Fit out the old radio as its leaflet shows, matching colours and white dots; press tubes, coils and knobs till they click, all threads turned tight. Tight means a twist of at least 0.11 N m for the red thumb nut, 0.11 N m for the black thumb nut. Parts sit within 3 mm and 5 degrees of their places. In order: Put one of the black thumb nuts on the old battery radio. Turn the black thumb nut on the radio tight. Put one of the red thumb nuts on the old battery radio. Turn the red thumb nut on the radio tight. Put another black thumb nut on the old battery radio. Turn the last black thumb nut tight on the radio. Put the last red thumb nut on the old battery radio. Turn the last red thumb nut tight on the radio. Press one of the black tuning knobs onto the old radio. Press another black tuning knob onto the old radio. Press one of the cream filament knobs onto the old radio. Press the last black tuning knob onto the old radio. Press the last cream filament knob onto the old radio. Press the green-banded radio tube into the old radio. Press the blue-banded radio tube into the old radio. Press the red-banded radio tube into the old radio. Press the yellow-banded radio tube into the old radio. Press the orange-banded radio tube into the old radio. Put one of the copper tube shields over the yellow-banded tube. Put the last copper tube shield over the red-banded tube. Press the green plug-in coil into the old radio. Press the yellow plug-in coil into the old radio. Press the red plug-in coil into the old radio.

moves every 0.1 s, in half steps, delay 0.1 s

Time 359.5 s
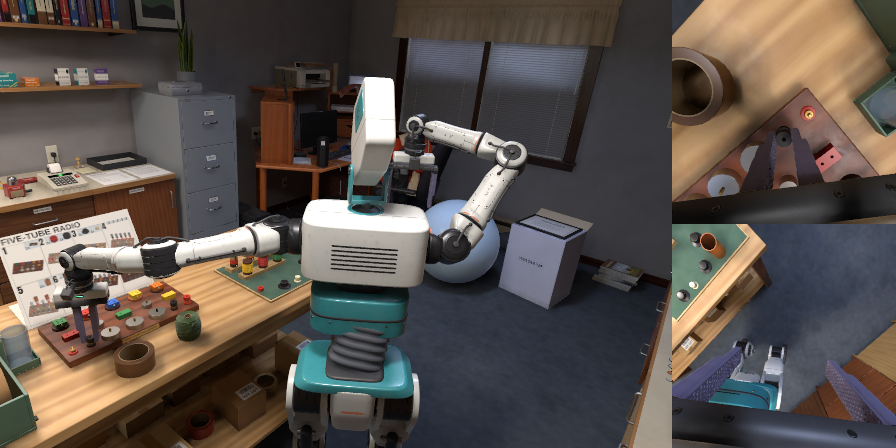C522 R568623604500600500600500494128e630571564 L332711522500600501402500479023e401627495

L500498500500604500500
L502498502500604500504
L502498502500604500500
L502498500500606498504e502508500
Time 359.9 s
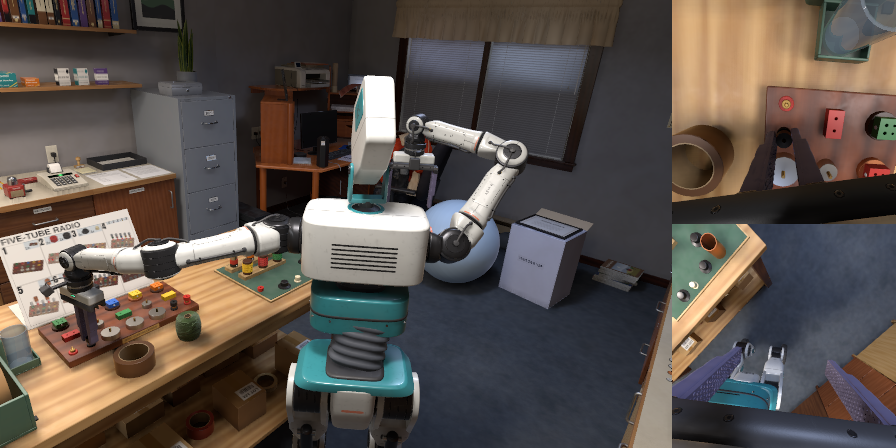C522 R568623604500600500600500494128e630570564 L332711522499600500416499554023e401628495

L502498500500584498500
L500500498500540500500
L500500498498510500504
hold
